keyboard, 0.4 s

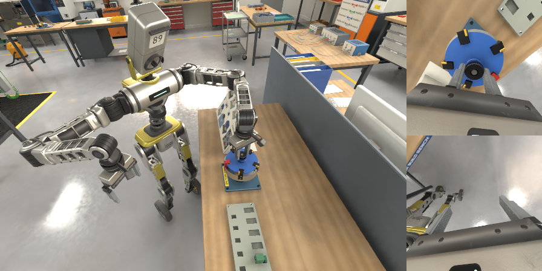R -323 587 391, 0 100 0, -39 0 -92, 110. L 127 644 568, 0 100 0, -87 0 -49, 41. Base. Camera 1688, -5 67 74, 100 7 0

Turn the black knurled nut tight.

L> s1 e6 x40
